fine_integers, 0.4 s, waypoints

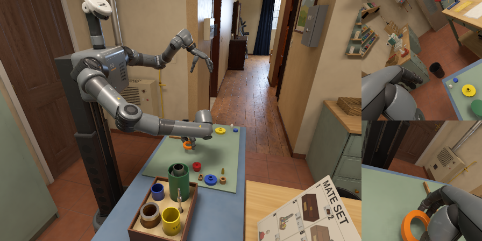R 510 -120 58, -1 1 -100, -62 79 1, 59, tips 17 6 124, 27 82 124, 6 81 124, -13 40 63. L 568 216 376, 0 0 -100, -100 0 0, 96, tips 17 13 122, 29 -106 123, 6 -107 125, -18 -107 121. Base. Camera 588 -1010 663, -12 88 -46, 99 11 -4
51044,-11994,5765,10252,-29671,-229,5899,1689,600,12352,2672,8152,12438,560,8146,12427,-1316,4011,6346,56765,21585,37581,22201,-22200,0,9600,1695,1267,12195,2906,-10599,12348,560,-10691,12459,-1799,-10702,12099,0,0,0

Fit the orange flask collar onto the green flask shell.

50779,-20032,13077,6541,-30668,-158,4423,1762,2158,12253,2572,7259,12338,560,7251,12247,-1319,4014,5941,56683,21477,37634,22211,-22209,0,9600,1695,1267,12195,2906,-10599,12348,560,-10691,12459,-1799,-10702,12099,2,-3,-6
